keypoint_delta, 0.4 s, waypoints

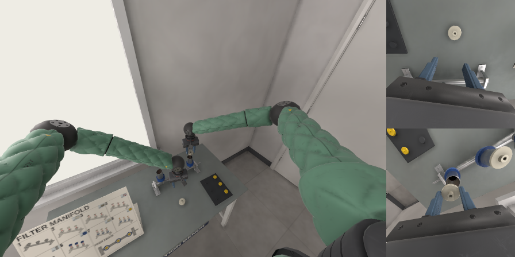R -18 697 668, 0 100 1, -96 0 -27, 41. L -89 787 464, 0 100 0, -96 0 -27, 60. Base. Camera 1710, 0 59 81, 100 0 0

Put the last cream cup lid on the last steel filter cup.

R495505489490501496508501501 L515553447500501500500501500 B500500500
